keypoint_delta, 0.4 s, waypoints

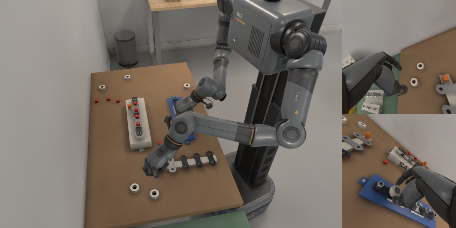R 46 957 954, -2 100 1, -100 -2 -9, 16, tips 16 24 123, 26 69 125, 6 44 64, -13 42 57. L -64 857 594, 0 100 0, 82 0 58, 30, tips 17 -14 124, 26 -78 125, 6 -44 75, -13 -40 67. Base. Camera 1012, -1 69 72, 100 2 0

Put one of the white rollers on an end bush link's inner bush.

R500507501486499499515500502t503515497i499485496m500500501r500500500 L500500500496500498503500503t500500500i500500500m500500500r500500501 B500500500
